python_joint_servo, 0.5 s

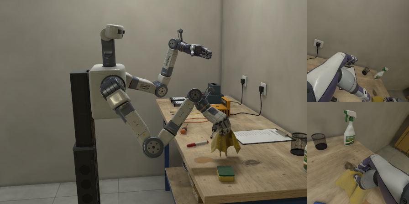R joints 31 23 -12 113 -1 -102 74, 606 -298 1050, 39 18 -90, 52 -85 6, 0, tips 17 45 121, 22 61 126, 4 59 125, -12 59 120, -27 55 109. L joints 64 26 -1 100 65 -90 67, 601 183 1382, 16 -91 -39, -99 -16 -3, 96, tips 15 12 123, 21 -106 124, 4 -106 125, -13 -107 122, -28 -104 102. Torso joints 760. Base. Camera 143 -1760 1543, 8 97 -22, 100 -9 -3
right.servo_j([0.535, 0.401, -0.216, 1.976, -0.024, -1.784, 1.298])
right.gripper.move(0.000)
right.move_thumb(0.017, 0.045, 0.121)
right.move_index(0.022, 0.061, 0.126)
right.move_middle(0.004, 0.059, 0.125)
right.move_ring(-0.012, 0.059, 0.120)
right.move_little(-0.027, 0.055, 0.109)
left.servo_j([1.109, 0.450, -0.023, 1.753, 1.126, -1.568, 1.175])
left.gripper.move(0.096)
left.move_thumb(0.015, 0.012, 0.123)
left.move_index(0.021, -0.106, 0.124)
left.move_middle(0.004, -0.106, 0.125)
left.move_ring(-0.013, -0.107, 0.122)
left.move_little(-0.028, -0.104, 0.102)
torso.move(0.760)
base.move(0.000, 0.000, 0.000)

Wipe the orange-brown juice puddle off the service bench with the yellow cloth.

right.servo_j([0.178, 0.472, -0.115, 2.205, -0.027, -1.702, 1.338])
right.move_thumb(0.019, 0.065, 0.111)
right.move_index(0.020, 0.042, 0.118)
right.move_middle(0.004, 0.051, 0.122)
right.move_ring(-0.012, 0.058, 0.120)
right.move_little(-0.028, 0.055, 0.109)
left.servo_j([1.107, 0.450, -0.023, 1.752, 1.125, -1.566, 1.173])
